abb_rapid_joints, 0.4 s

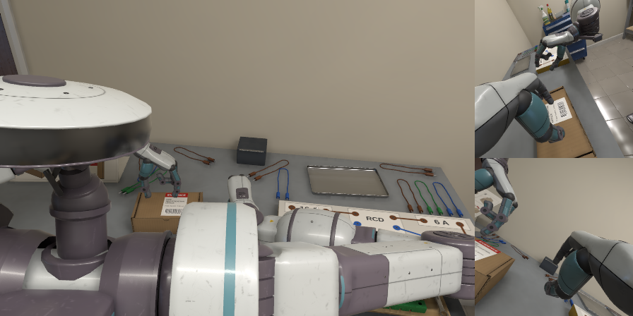R joints 76 67 -84 134 -26 -65 98, 655 -213 989, 70 4 -71, 71 4 70, 30, tips 21 23 153, 22 93 155, 9 55 93. L joints 92 39 -72 98 100 -69 -29, 661 21 991, -15 1 -99, -9 100 2, 40, tips 21 -16 154, 21 -100 155, 9 -54 93. Torso joints 483. Base. Camera -283 -206 1711, 85 -1 -53, 1 -100 3
T_ROB_R: MoveAbsJ [75.7,67.3,-84.3,134.3,-25.8,-64.9,97.5], vmax, fine, tool0;
T_ROB_R: g_MoveTo 30.0;
T_ROB_R: Set_thumb [21.1,23.4,153.1];
T_ROB_R: Set_index [21.9,92.9,154.9];
T_ROB_R: Set_middle [8.8,54.7,93.1];
T_ROB_L: MoveAbsJ [92.4,38.6,-71.9,98.4,99.6,-69.4,-28.5], vmax, fine, tool0;
T_ROB_L: g_MoveTo 40.3;
T_ROB_L: Set_thumb [21.2,-16.3,153.7];
T_ROB_L: Set_index [21.2,-99.7,154.5];
T_ROB_L: Set_middle [8.7,-54.2,92.6];
Set_torso [483.1];
Set_base [0.0,0.0,0.0];

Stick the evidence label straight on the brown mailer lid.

T_ROB_R: MoveAbsJ [75.7,67.3,-84.2,134.3,-25.7,-64.9,97.4], vmax, fine, tool0;
T_ROB_R: g_MoveTo 30.2;
T_ROB_R: Set_thumb [21.2,23.2,153.1];
T_ROB_R: Set_index [21.9,93.0,154.8];
T_ROB_R: Set_middle [8.8,54.7,93.2];
T_ROB_L: MoveAbsJ [94.6,45.0,-68.4,96.5,102.8,-72.5,-37.7], vmax, fine, tool0;
T_ROB_L: g_MoveTo 40.1;
T_ROB_L: Set_thumb [21.2,-16.4,153.7];
T_ROB_L: Set_index [21.2,-99.1,154.5];
T_ROB_L: Set_middle [8.7,-54.2,92.7];
Set_torso [482.2];
Set_base [0.0,0.1,0.0];
